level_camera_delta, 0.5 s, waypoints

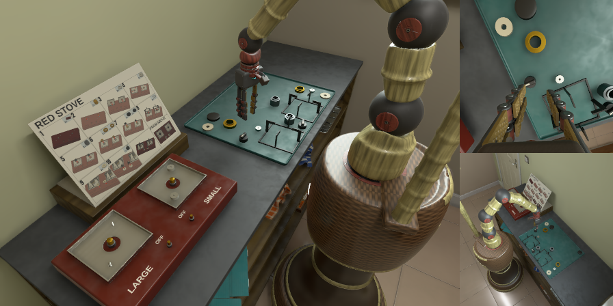R 58 678 987, -1 100 -1, 78 1 63, 40. Base. Camera 816, -1 67 74, 100 2 0

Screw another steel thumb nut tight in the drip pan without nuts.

R550531548501465499500 B500500500
